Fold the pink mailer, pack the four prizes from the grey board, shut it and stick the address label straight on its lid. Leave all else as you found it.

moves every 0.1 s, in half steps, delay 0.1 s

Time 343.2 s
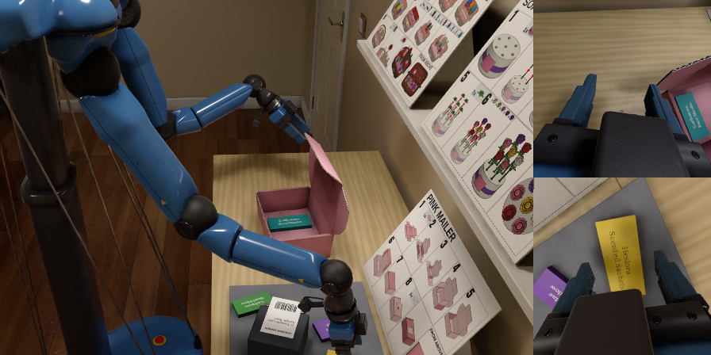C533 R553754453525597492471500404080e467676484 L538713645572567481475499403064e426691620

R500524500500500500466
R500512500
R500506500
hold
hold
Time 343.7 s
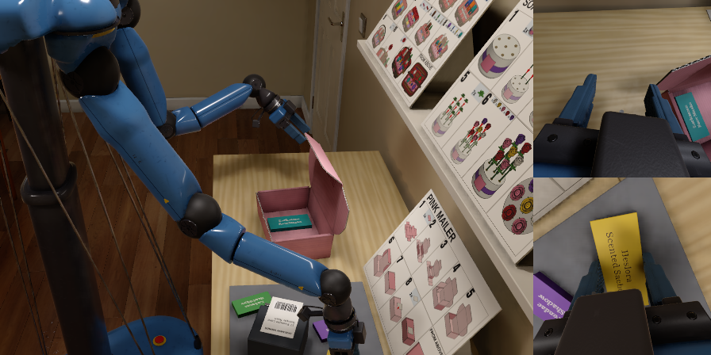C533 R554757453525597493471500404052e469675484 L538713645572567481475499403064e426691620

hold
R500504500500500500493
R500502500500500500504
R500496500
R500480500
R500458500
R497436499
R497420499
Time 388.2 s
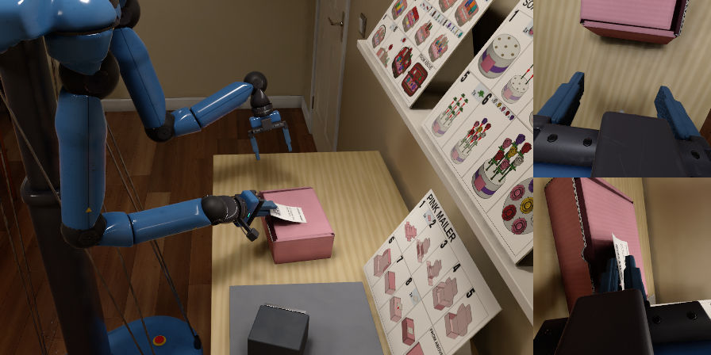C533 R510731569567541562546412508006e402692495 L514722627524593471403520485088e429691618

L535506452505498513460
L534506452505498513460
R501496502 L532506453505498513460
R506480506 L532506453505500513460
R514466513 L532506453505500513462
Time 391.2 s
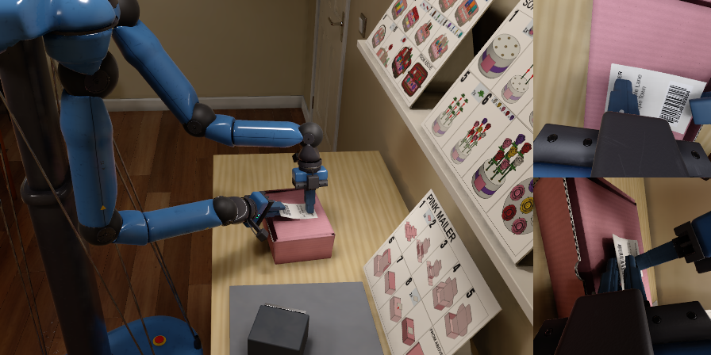C533 R517736575567541562546412508010e410693499 L538740577504598480401500483000e458678603

R502498499
R494496494
R486492487
R480488479
R478484476
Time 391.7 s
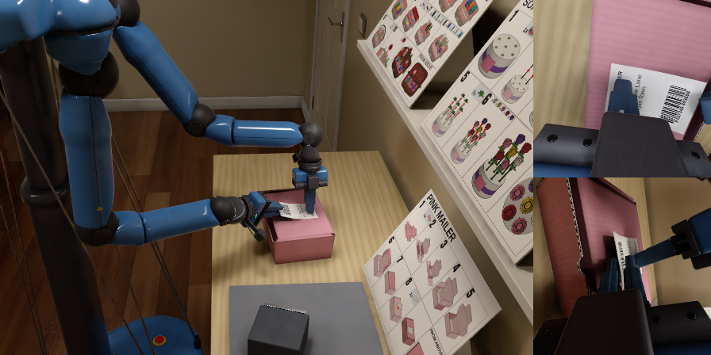C533 R513734572567541562546412508010e406693497 L538740577504598479401500483000e457678603

R474482473
R475484475
R485490485
hold
hold
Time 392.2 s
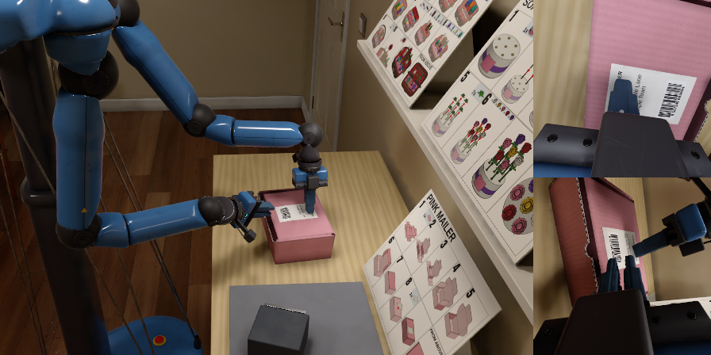C533 R508730567567541562546412508010e400691494 L538740577504598480401500483000e457678603

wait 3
R503502501
hold
hold
R497482470 L498514501
R493462440500500500540 L498516501
R501456429500500500540
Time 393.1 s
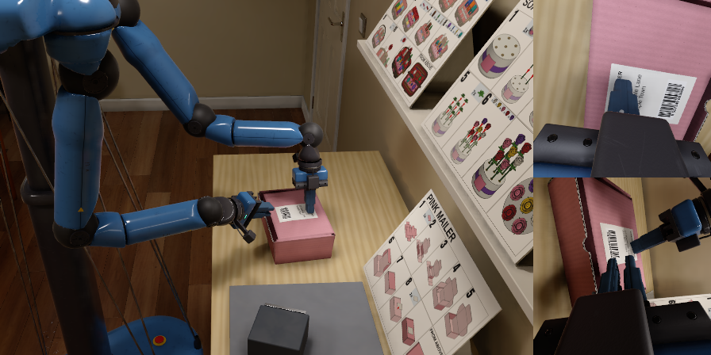C533 R507726561567541562546412508010e395690494 L538740577504598479401500483000e458678603

R513460427500500500540 L497512499
R523464429500500500540 L495496498
R526464429500500500540 L486482499
R525462428500500500540 L466480496
R522460427500500500540 L443492492
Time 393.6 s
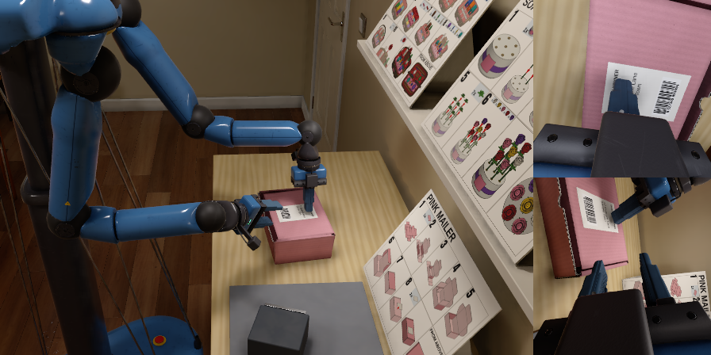C533 R513716541567541562546412508050e393690503 L535738577503598479401500483000e453681603

R522460427500500500540 L452508492
R521464434500500500537 L478520496
R517480459 L495526498
L502524499
hold
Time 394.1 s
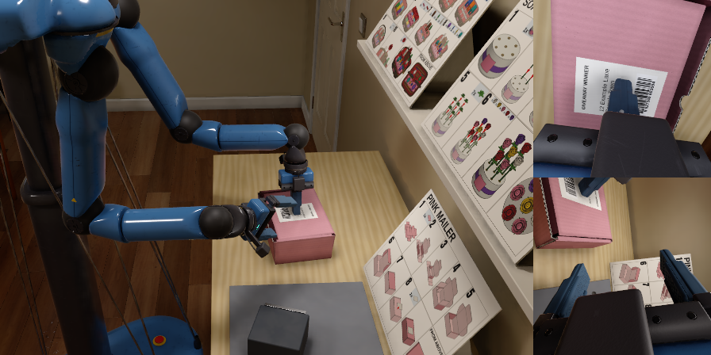C533 R516709528567541563546412508094e399692507 L528740576504598479401500483000e448684603

R502502499 L500512500
L497496499
L490480499
L468478495
R498498501 L445492491
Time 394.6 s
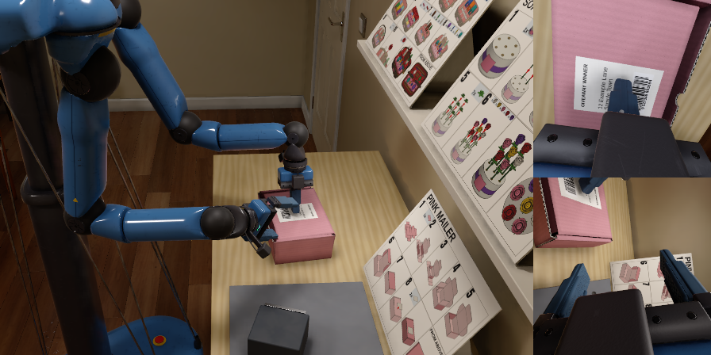C533 R517709528567541562547412508094e399692507 L525738575503598479401500483000e444686603

L455508492
L478520496
L493526499
L500526500
L503518501
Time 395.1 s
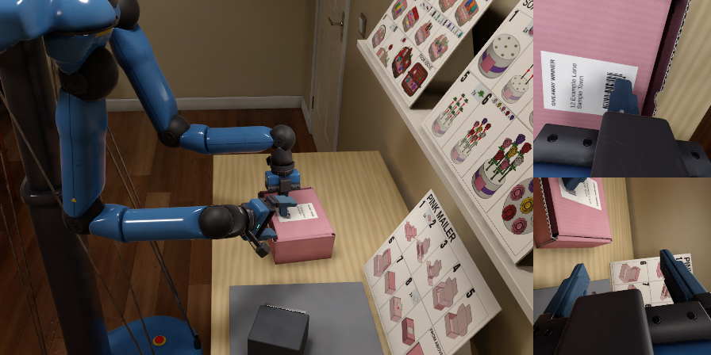C533 R516709528567541562546412508094e399692507 L518741574504598479401500483000e439688604

hold
hold
hold
hold
hold
R508502502
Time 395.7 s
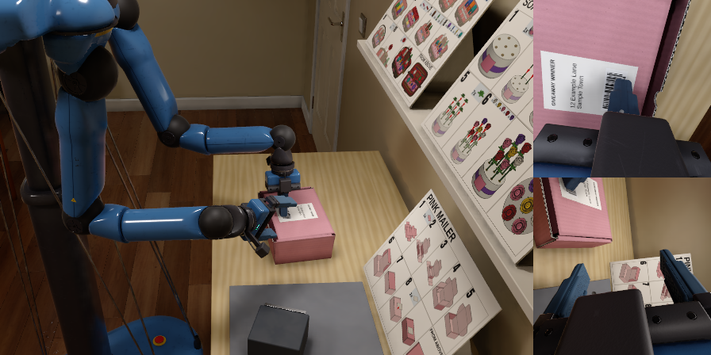C533 R516709528567541562546412508094e399692507 L518741574503598479401500483000e439688604

hold
hold
hold
L501480511499500498500
L498446526499500498540
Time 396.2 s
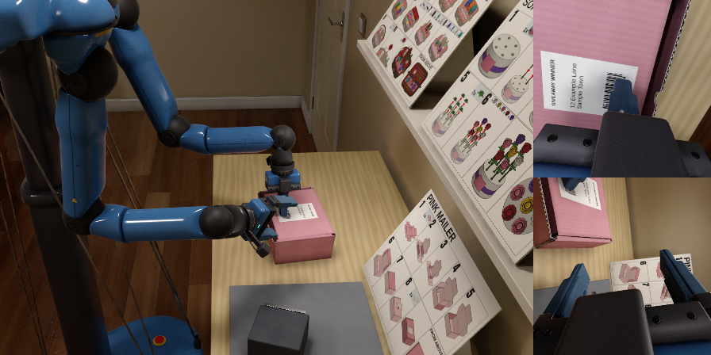C533 R516709528567541562546412508094e400692507 L518741574503598480401500483000e438688604

L495438550496502493540
L490454574496502488540
L487468586495502487540
L487476591495502487540
L487480591495500487540
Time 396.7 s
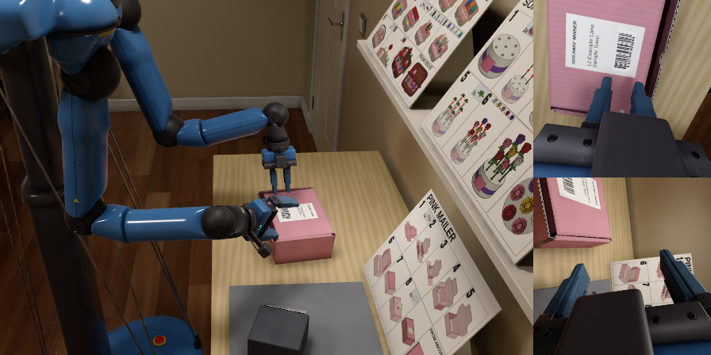C533 R517709528567541563546412508094e400692507 L516728592512596476402508484042e431691610

L491482589495500487540
L491480589496502488530
L491480589496502488500
L489480590497502486500
L488482584498502488500
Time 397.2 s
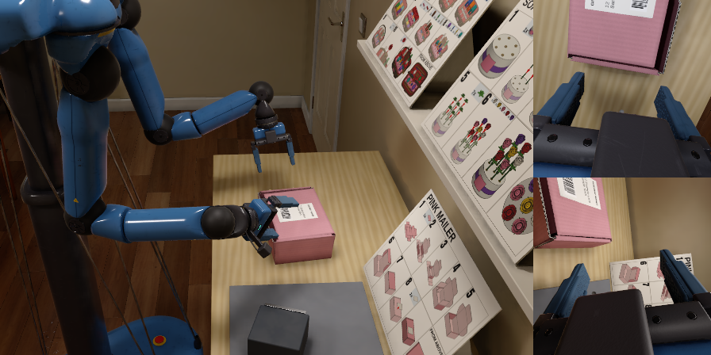C533 R517709528567541563546412508094e400692507 L513722617523593471403520485094e425692616

L493488551498500492500
L498496517
hold
hold
L501500497
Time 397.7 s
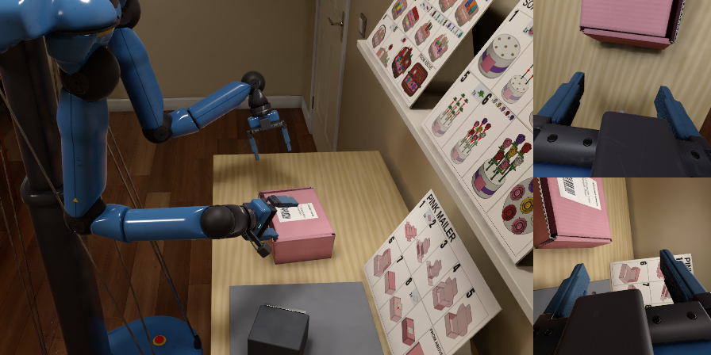C533 R517709528567541562546412508094e400692507 L512720626528591470404525485094e424692617

hold
hold
hold
hold
hold
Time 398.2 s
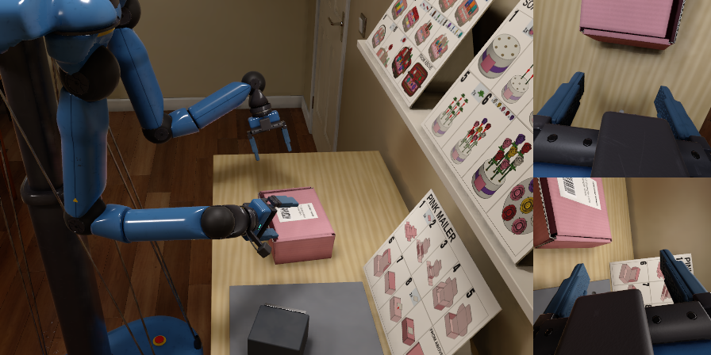C533 R517709528567541562546412508094e400692507 L512720626528591470404525485094e425692617

hold
hold
hold
hold
hold
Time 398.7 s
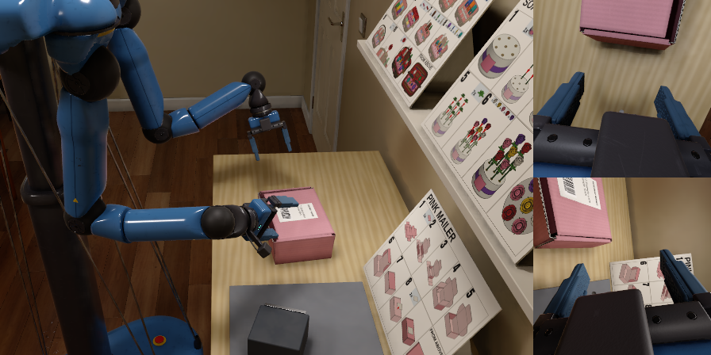C533 R517709528567541562546412508094e400692507 L512720626528591470404524485094e425692617

hold
hold
hold
hold
hold
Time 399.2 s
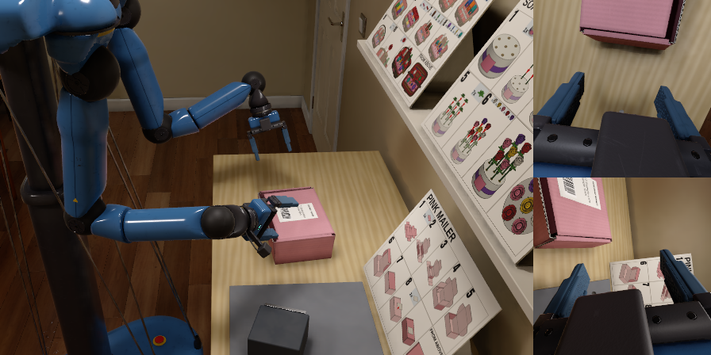C533 R517709528567541562546412508094e400692507 L512720626528591470404524485094e425692617

done
